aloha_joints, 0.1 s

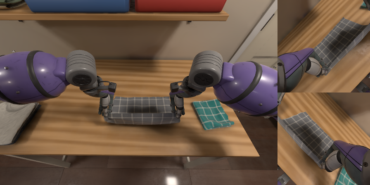R joints 76 50 -59 126 63 -98 54, 373 -151 910, -48 -9 -87, 86 18 -49, 0, tips 15 40 124, 23 51 126, 3 46 125, -12 46 121. L joints 96 50 -83 125 69 -87 62, 375 129 910, -48 11 -87, -85 18 49, 0, tips 15 -46 124, 23 -54 127, 2 -47 125, -13 -47 122. Torso joints 440. Base. Head 0 52. Camera 158 0 1317, 62 0 -78, 0 -100 0
[1.673, 0.866, -1.447, 2.173, 1.199, -1.521, 1.080, 0.00, 0.015, -0.046, 0.124, 0.023, -0.054, 0.127, 0.002, -0.047, 0.125, -0.013, -0.047, 0.122, 1.321, 0.867, -1.030, 2.191, 1.101, -1.716, 0.940, 0.00, 0.015, 0.040, 0.124, 0.023, 0.051, 0.126, 0.003, 0.046, 0.125, -0.012, 0.046, 0.121, 0.440, 0.000, 0.000, 0.000, 0.001, 0.899]

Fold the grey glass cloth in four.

[1.678, 0.841, -1.439, 2.097, 1.216, -1.514, 1.029, 0.00, 0.018, -0.073, 0.111, 0.019, -0.033, 0.118, 0.004, -0.039, 0.121, -0.013, -0.048, 0.122, 1.342, 0.835, -1.034, 2.113, 1.101, -1.719, 0.896, 0.00, 0.019, 0.069, 0.110, 0.019, 0.031, 0.116, 0.005, 0.038, 0.120, -0.012, 0.047, 0.122, 0.440, 0.000, 0.000, 0.000, 0.000, 0.899]
